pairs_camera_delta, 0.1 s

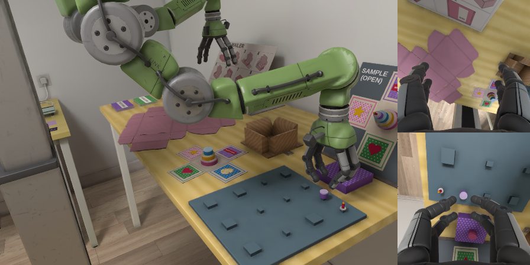R 305 105 727, 10 91 39, -59 -26 76, 26, tips 18 -21 146, 18 21 147, -18 21 147, -18 -21 146. L 69 -279 1210, 10 91 40, 72 21 -66, 126, tips 18 74 147, 18 -74 147, -18 -74 147, -18 74 147. Base. Camera 476, -10 -91 -39

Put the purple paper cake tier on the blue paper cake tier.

R: position x=+1 y=+3 z=+2 rotation rx=+0.0 ry=+0.0 rz=+0.0 grip=-1 thumb thumb_x=+0 thumb_y=+0 thumb_z=+0 index index_x=+0 index_y=+0 index_z=-1 middle middle_x=+0 middle_y=-1 middle_z=+0 ring ring_x=+0 ring_y=+0 ring_z=+0 | L: position x=+0 y=+0 z=+0 rotation rx=-0.1 ry=+0.0 rz=+0.0 | base forward=+0 left=+0 turn_left=+0.0
